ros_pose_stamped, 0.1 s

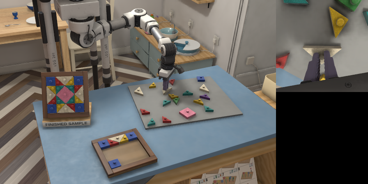R 524 363 37, -1 0 -100, 67 -74 0, 11. Base. Camera 1786 -343 936, -77 33 -54, 39 92 1
pose: {position: {x: 0.5242, y: 0.3630, z: 0.0370}, orientation: {x: 0.934, y: 0.358, z: -0.004, w: 0.000}}
gripper: {position: 0.0107}
base: {forward: 0.0000, left: 0.0000, turn_left: 0.000}

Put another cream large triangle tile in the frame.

pose: {position: {x: 0.5274, y: 0.3590, z: 0.0580}, orientation: {x: 0.934, y: 0.358, z: -0.005, w: 0.000}}
gripper: {position: 0.0000}
base: {forward: 0.0000, left: 0.0001, turn_left: 0.000}
